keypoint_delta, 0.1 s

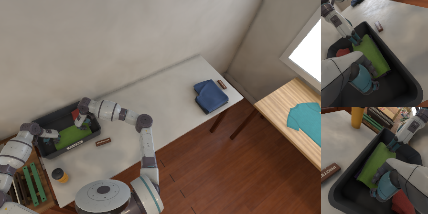R -468 1490 751, 23 96 15, -80 28 -53, 16, tips 22 40 152, 29 76 154, 6 78 154. L -694 1487 599, -23 96 -16, -80 -28 -53, 17, tips 22 -40 152, 30 -77 154, 6 -77 154. Base. Camera 1546, 7 84 54, 100 -8 0

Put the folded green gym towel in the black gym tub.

R499502500511495507504500502t500497501i500502500m500500501 L501502500496498498488497493t500496499i500504500m500501500 B500500500
